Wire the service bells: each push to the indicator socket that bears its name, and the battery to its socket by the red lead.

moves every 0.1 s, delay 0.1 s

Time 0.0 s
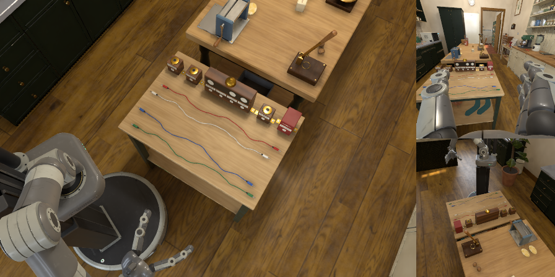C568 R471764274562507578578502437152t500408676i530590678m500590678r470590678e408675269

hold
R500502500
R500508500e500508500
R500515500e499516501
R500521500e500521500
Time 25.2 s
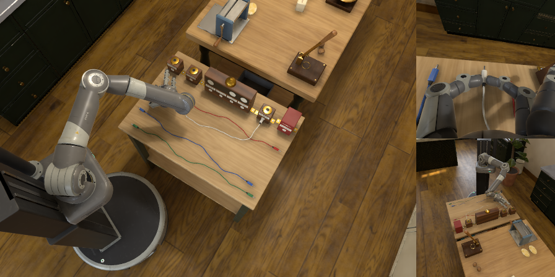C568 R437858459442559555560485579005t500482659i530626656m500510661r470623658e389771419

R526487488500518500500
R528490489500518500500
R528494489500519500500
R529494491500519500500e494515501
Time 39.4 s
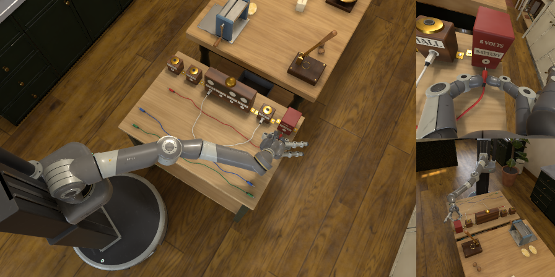C568 R594857395549557567586484451005t500483658i530626656m500511661r470625657e465795356

hold
hold
R502500501
R503500504500501500500
R504500505
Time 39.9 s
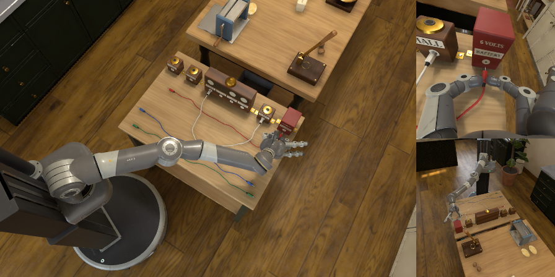C568 R595857396549557567586485451005t500483658i530626656m500511661r470625657e465795355

R503499506
R504500504
R504500505
R504500507
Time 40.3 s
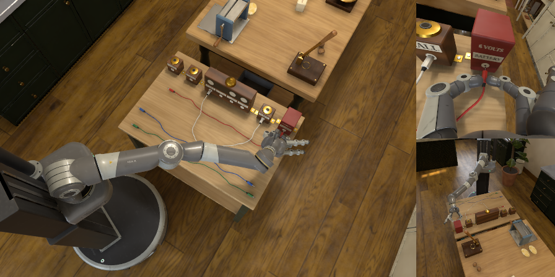C568 R596857398549557566585485450005t500483658i530626656m500511661r470625657e466795351

R503499508
R503499509e506502473
R501499509e507503470
R500497509e501500493
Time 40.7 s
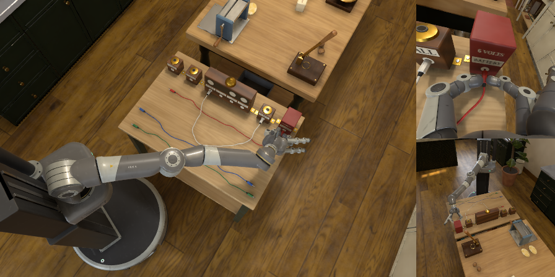C568 R598857400549557566585484450005t500483658i530626656m500511661r470625657e468796342

R500497511e496498516
R499498510e496499517
R498499510e497499509
hold
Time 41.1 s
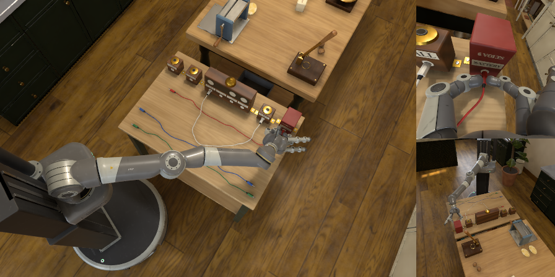C568 R598856401550557566585484450005t500483659i530626656m500511661r470625657e468796343

R499499506
Re498501501
Re498500506
Re499499503
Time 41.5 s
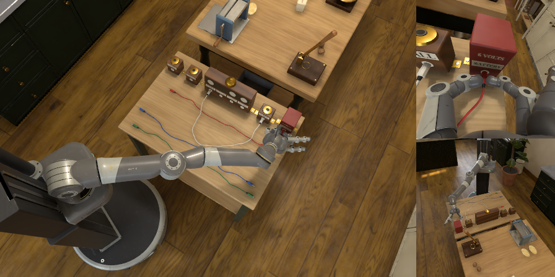C568 R598857401550557566585484450005t500483659i530626656m500511661r470625657e468796343

Re499499501
Re498500502
Re498500502
Re499499501
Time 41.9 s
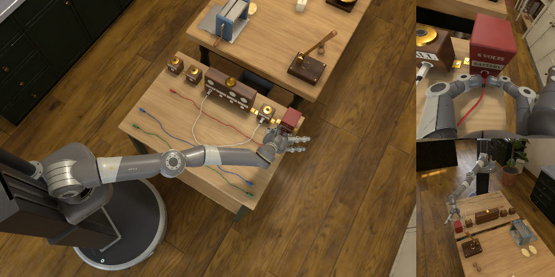C568 R598857401550557566585484450005t500483659i530626656m500511661r470625657e468796343

Re499499501
Re499500501
Re498500502
Re498500502
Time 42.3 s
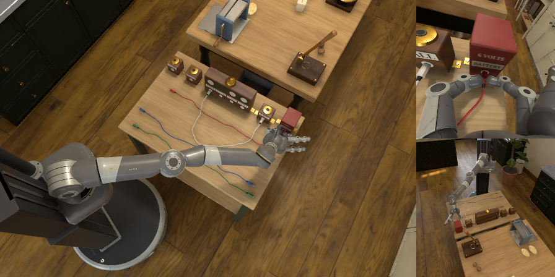C568 R598857401550557566585484450005t500483659i530626656m500511660r470625657e468796343

Re499500500
Re499499500
Re499499501
Re498500502
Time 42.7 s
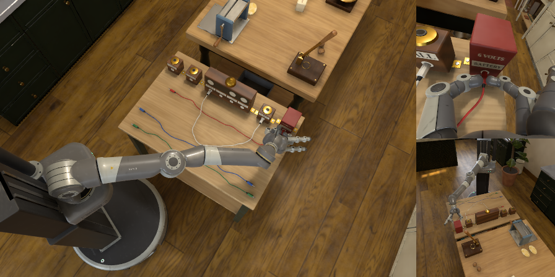C568 R598857401550557566585484450005t500483659i530626656m500511660r470625657e468796343

Re499500501
Re499499501
Re498500502
Re498500502
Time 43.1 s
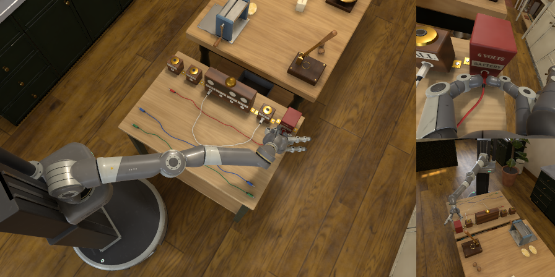C568 R598857401550557566585484450005t500483659i530626656m500511660r470625657e468796343

Re499499500
hold
hold
R498499504t500514491m500477485r500501500
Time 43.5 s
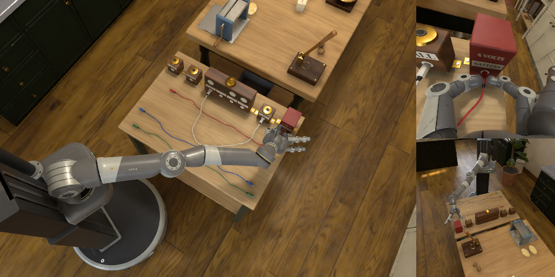C568 R598857401550557566585484450005t500483659i530626656m500511661r470625657e468796343

R498499503t500505497m500491495
R497499502t500499500m500501500
R496498501t500498500m500502500
R493494500t500496500m500503500
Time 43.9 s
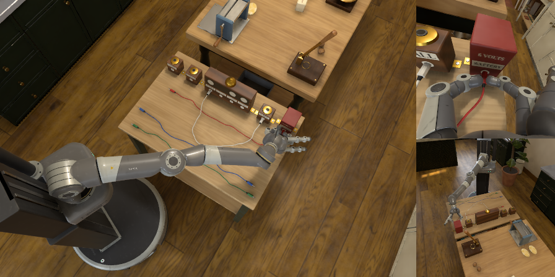C568 R598856401549557566585484450005t500483658i530626656m500511661r470625657e468795345

R489490499t500494500m500503499
R483488502499501501500t500489500i500499501m500513498
R477490504497501502500t500486500m500517499
R474491505497501502500t500490500
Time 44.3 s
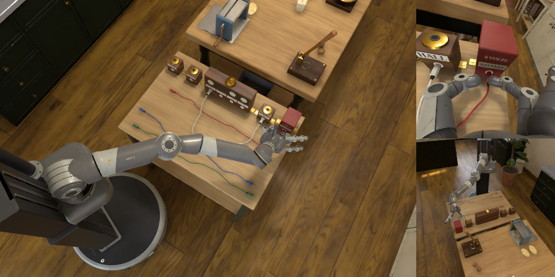C568 R592852402549557565585485449021t500475658i530626656m500520660r470625656e461788368

R471492507497502503500r500499500e475488543
R463492510497502503500e470488546
R455492514496502503500t500499500e464487548
R451493517495502504500r500501500e458485546
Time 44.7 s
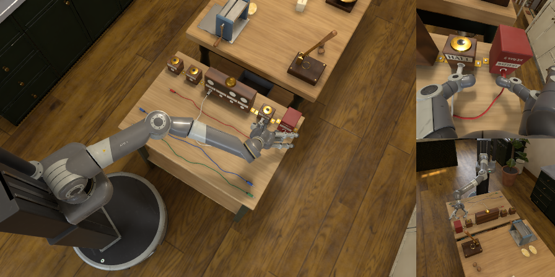C568 R577849405550561561584485447040t500467658i530625656m500531660r470624657e447782388

R449495518495502505500e455485542
R449496518495502505500e455487537
R449498518495503505500e454489533
R450497519496503504500
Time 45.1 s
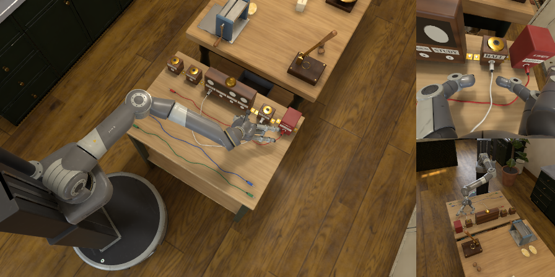C568 R558847412549567556582486445040t500467658i530625656m500531660r470625656e433777402

R449499518495502504500e452490525
R449500519495502504500e451493522
R449500520495502505500e452492518
R450500520495502505500e450490515
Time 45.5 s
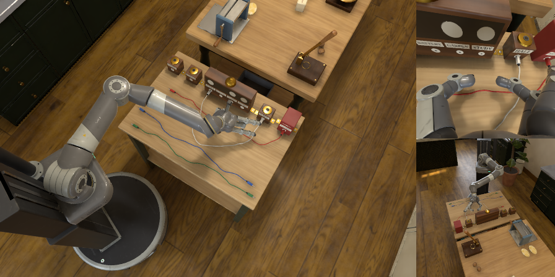C568 R536847420547573549581487442040t500467658i530625656m500531660r470624657e411773414

R450502520495503504500e449493512
R450501521495503504500e448492509
R449502521495503504500e451493505
R450503521495502504500e449495503
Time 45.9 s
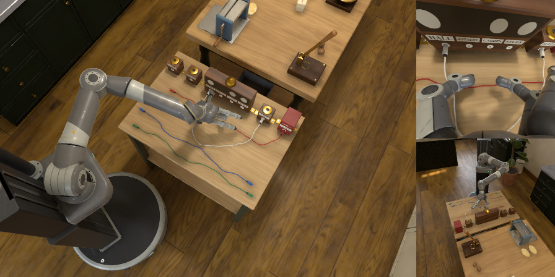C568 R514847429545579542579487440041t500467658i530625656m500531660r470624657e388770420

R450503521496502504500e452495500
R450503522496503504500e453494497
R451505522495503504500e456499495
R452505523495503504500e457499493
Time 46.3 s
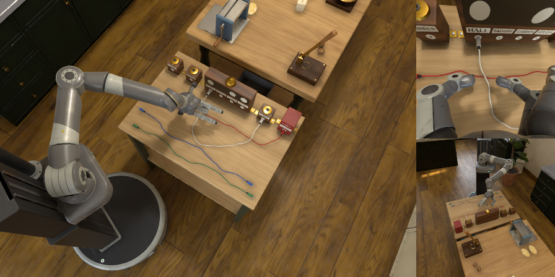C568 R489849440542584535576488437041t500467658i530625656m500531660r470624657e361768419

R453507523495503504500e463500492
R457508523495502504500e468503492
R463509521496502504500
R474510517497502503500
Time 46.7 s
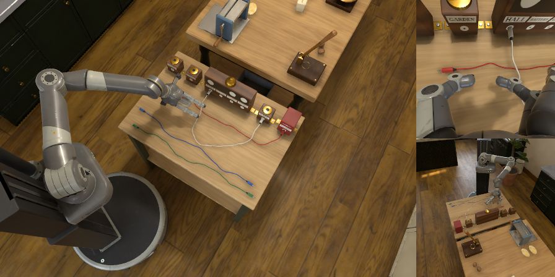C568 R471851448539588528574488434041t500467658i530625656m500531660r470624657e349769417

R485509513498501502500
R494506508
R499504504
R500502501
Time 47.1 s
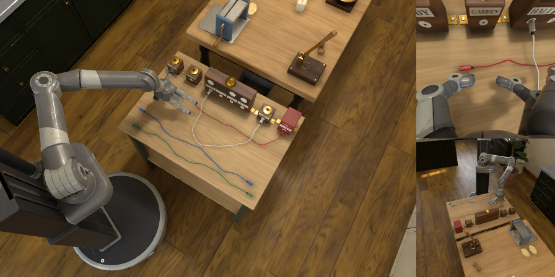C568 R463855454537590524573488433041t500467658i530625656m500531660r470624657e344770415

hold
hold
R500500501
R502500504
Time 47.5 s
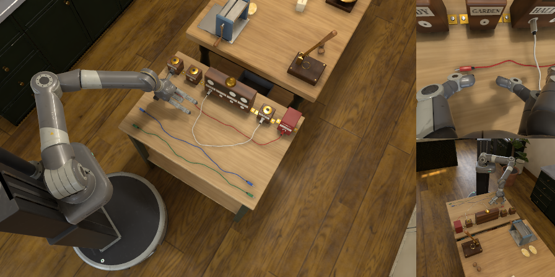C568 R463856455537590524574488433041t500467658i530625656m500531660r470624657e344771415

R506501508
R510505514
R512509518
R511515517e515516505
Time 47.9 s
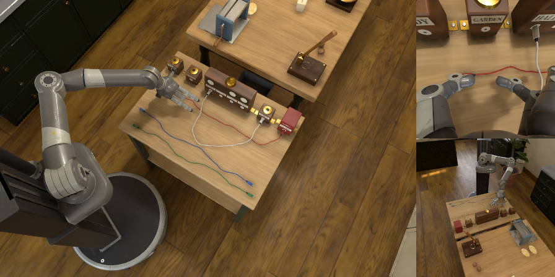C568 R467858461536590524574488433041t500467658i530625656m500531660r470624657e349773417

R508519513500500500500e511518503
R505515507
R501509502
R498503496
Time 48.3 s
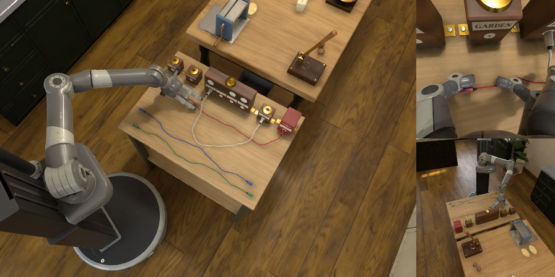C568 R469864464536590524574488433040t500467658i530625656m500531660r470624657e353778418

R495501491
R492501486
R490501482
R490501480
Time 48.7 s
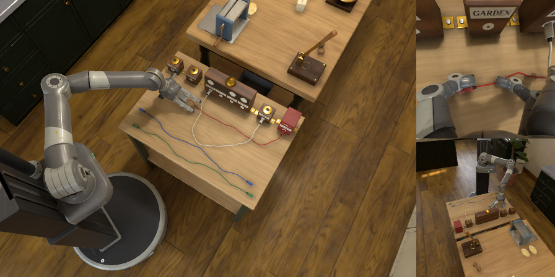C568 R466864459536590524574488433040t500467658i530625656m500531660r470624657e349777417

R492501481e487499496
R495500488e492501498
R498499495500499500500
R499497498501494500500
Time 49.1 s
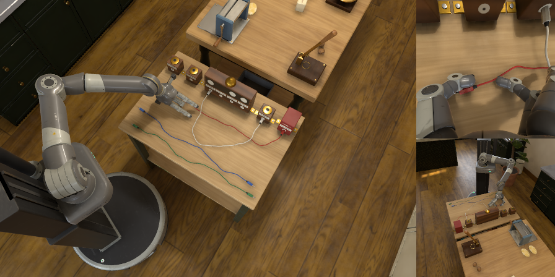C568 R464864454536590525574488433040t500467658i530625656m500531660r470624657e346776416

R499495497502489501500
R500495496504486501500
R500495496505484501500e515489504
R500495497505483501500e516489504
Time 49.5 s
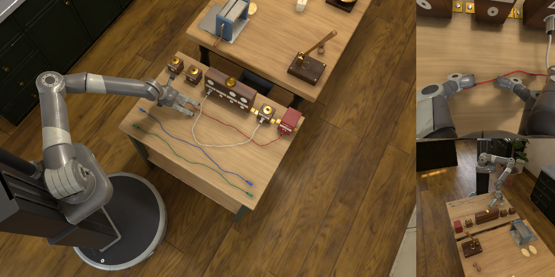C568 R463862453531589534584491447040t500467658i530625656m500531660r470624658e348772417

R500496497505482502500e521489505
R500496496505482502500
R500494497505483501500
R499495496505483502500
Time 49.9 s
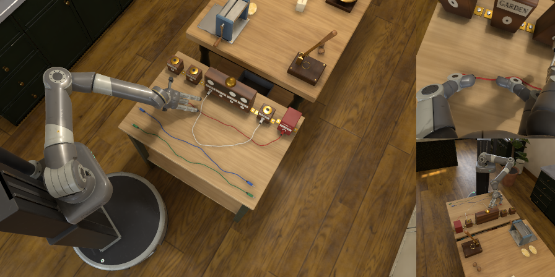C568 R463860452518586548596496471040t500467658i530625656m500531660r470624658e356767418

R500495497505483502500
R501495497505483502500
R500495497505482502500e532491501
R500495497505482502500
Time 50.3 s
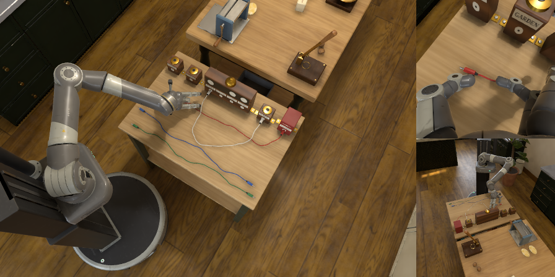C568 R462858451501582558600499501040t500467658i530625656m500531660r470624658e372761420

R500496496505483502500
R500495496505483502500
R499495497505482502500
R499495498505482502500
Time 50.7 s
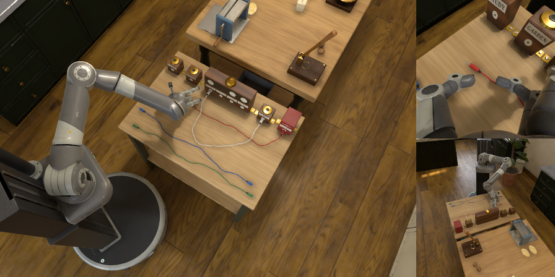C568 R461856449485577561597499524040t500467658i530625656m500531660r470624658e383757419

R499496497505483502500e533494493
R499496496505483501500e532495492
R499497496504482501500e532494491
R499496497504482502500e531496491
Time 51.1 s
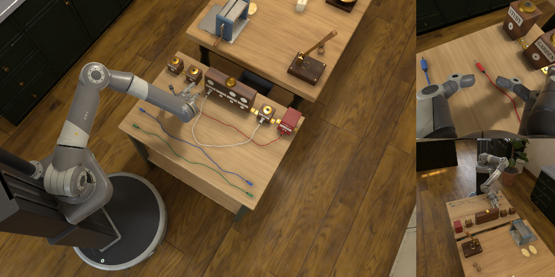C568 R460854448468572561587498549040t500467658i530625656m500531660r470624658e397754416

R499496497505483502500
R498497497505483502500
R498497497504482502500
R498498498504482501500
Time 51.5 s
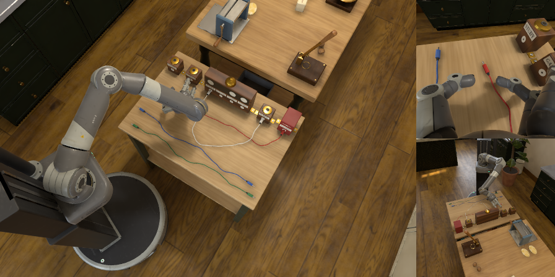C568 R459852447450567555571495570040t500467658i530625656m500531660r470624658e409752411

R497500498505483501500
R498502500505483502500e522509491
R500504501505483501500
R501506503505483501500
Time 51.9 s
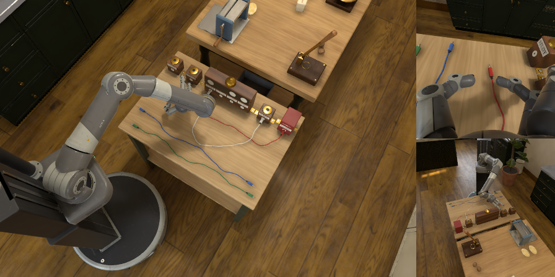C568 R458853446436562545550490586040t500467658i530625656m500531660r470624658e420753407

R501505503504484501500
R502504503503488501500
R502504503502493501500
R501503502
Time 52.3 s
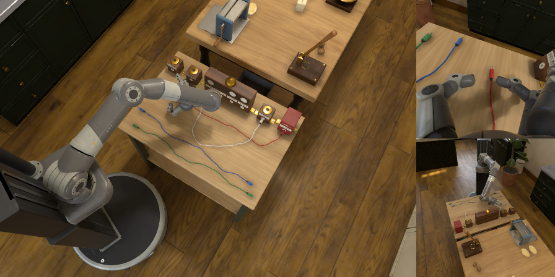C568 R458855447427559533531485594040t500467658i530625656m500531660r470624658e429759403

R500501502501499500500
R500500501
hold
hold
R498502503t500506500m500495500
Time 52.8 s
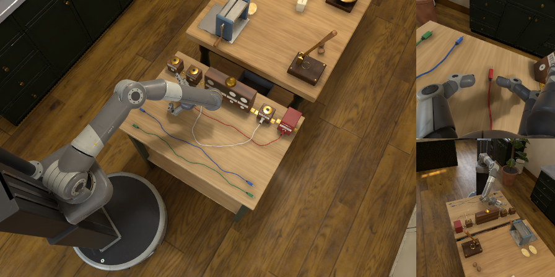C568 R459855448426559533529484594040t500467658i530625656m500531660r470624658e430761402

R496504507500499500500
R492508512500498500500m500495500
R490512516500497500500t500503500m500495500e493517507
R491516515499497500500t500502500m500496500e495519505
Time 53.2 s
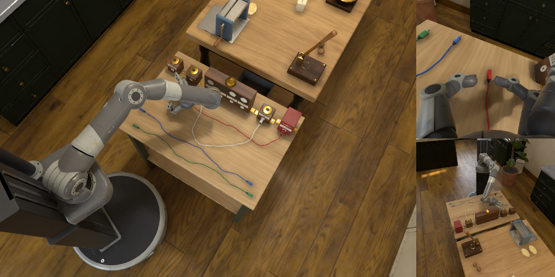C568 R456858452425559531527484595030t500472658i530625656m500526660r470624658e429765404

R494518510499498500500t500502500e499518502
R498512504500499500500t500499500m500499500
R499506501t500502498i500497503m500494498r500499501
Rt500506497i500493506m500489495r500495504
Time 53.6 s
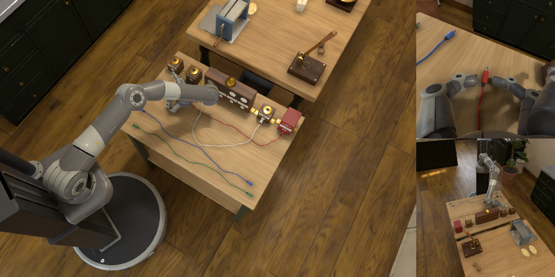C568 R454864456424559527524486596026t500473658i530625657m500523660r470624658e429771404

Rt500509496i500493506m500486493r500491507
Rt500501501i500502498m500504502r500502498
R500502500r500503497
Rt500496503r500504496
